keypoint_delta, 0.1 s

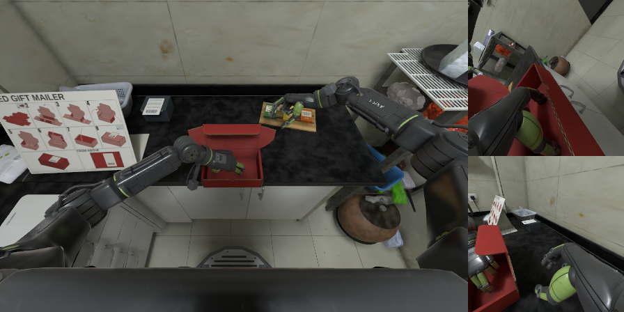R 162 457 480, -54 79 -30, -62 -13 77, 39, tips 15 20 125, 24 74 126, 6 73 125, -10 40 66, -22 39 59. L -28 603 346, 3 97 25, -100 3 2, 88, tips 12 4 124, 22 -98 125, 7 -98 125, -10 -41 64, -21 -39 59. Base. Head 0 55. Camera 1413, 0 82 57, 100 0 0

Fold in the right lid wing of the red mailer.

R503530507487487487494496504t500500500i501500499m500500500r500500500l500500500 L497512499504500499495502499t503499501i501501500m500500500r500500500l500500500 B500500500
